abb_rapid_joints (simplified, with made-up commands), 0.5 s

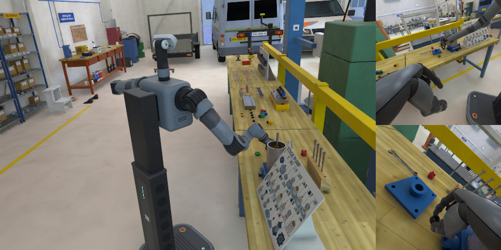R joints 17 39 -40 86 1 -71 87, 593 -318 58, 3 -3 -100, 74 -67 4, 7, tips 17 30 124, 25 63 125, 6 45 63, -14 42 56. L joints -39 77 35 118 124 -77 -37, 334 381 283, -33 -27 -91, -65 76 0, 15, tips 17 -24 124, 25 -69 125, 6 -44 75, -13 -40 67. Torso joints 801. Base. Camera -718 -1245 933, 54 75 -38, 79 -61 -7
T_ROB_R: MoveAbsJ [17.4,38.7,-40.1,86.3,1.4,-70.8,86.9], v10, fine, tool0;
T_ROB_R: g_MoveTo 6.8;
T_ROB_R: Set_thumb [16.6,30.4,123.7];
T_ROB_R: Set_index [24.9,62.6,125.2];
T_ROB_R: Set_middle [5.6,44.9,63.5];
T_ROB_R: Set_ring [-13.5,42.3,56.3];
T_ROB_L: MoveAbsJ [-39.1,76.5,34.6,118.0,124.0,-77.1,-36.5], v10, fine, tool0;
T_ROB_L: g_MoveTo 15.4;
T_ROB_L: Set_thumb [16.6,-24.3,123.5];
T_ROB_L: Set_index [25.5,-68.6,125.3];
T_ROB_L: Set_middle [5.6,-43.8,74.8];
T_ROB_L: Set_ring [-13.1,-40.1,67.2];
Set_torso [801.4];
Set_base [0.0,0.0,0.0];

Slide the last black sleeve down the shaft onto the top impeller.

T_ROB_R: MoveAbsJ [16.8,40.3,-39.2,89.2,2.6,-71.4,85.0], v30, fine, tool0;
T_ROB_R: g_MoveTo 0.0;
T_ROB_R: Set_thumb [18.7,39.4,121.7];
T_ROB_R: Set_index [24.0,54.2,123.0];
T_ROB_R: Set_middle [5.6,45.0,63.5];
T_ROB_R: Set_ring [-13.3,41.5,56.8];
T_ROB_L: MoveAbsJ [-39.2,76.5,34.7,118.1,124.0,-77.1,-36.5], v10, fine, tool0;
T_ROB_L: g_MoveTo 15.7;
T_ROB_L: Set_thumb [16.7,-24.3,123.5];
T_ROB_L: Set_index [25.1,-68.7,125.3];
T_ROB_L: Set_middle [5.6,-43.3,75.0];
T_ROB_L: Set_ring [-13.1,-39.9,67.3];
Set_base [-0.2,0.0,0.0];
